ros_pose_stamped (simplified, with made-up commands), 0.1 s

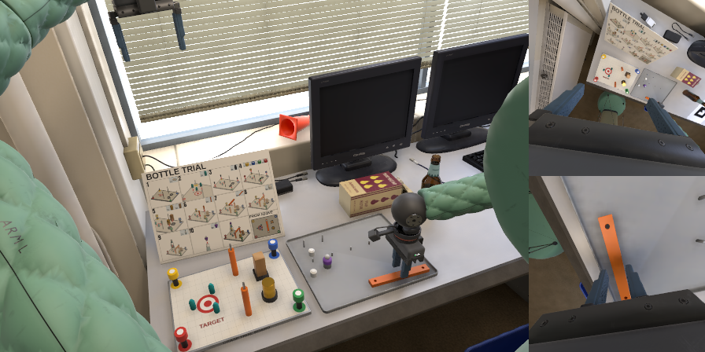R 569 -355 778, 1 1 -100, 97 -23 0, 31. L 897 104 1414, 0 0 -100, 0 -100 0, 110. Base. Camera 67 251 1585, 77 -34 -54, -46 -88 -10
right_pose: {position: {x: 0.5693, y: -0.3553, z: 0.7780}, orientation: {x: -0.785, y: -0.619, z: -0.004, w: 0.000}}
right_gripper: {position: 0.0312}
left_pose: {position: {x: 0.8973, y: 0.1041, z: 1.4140}, orientation: {x: -1.000, y: 0.000, z: 0.001, w: 0.001}}
left_gripper: {position: 0.1100}
base: {forward: 0.0000, left: 0.0000, turn_left: 0.000}

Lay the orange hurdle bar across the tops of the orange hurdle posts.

right_pose: {position: {x: 0.5698, y: -0.3557, z: 0.7752}, orientation: {x: -0.785, y: -0.619, z: -0.004, w: 0.001}}
left_pose: {position: {x: 0.8974, y: 0.1041, z: 1.4139}, orientation: {x: -1.000, y: 0.000, z: 0.001, w: 0.001}}
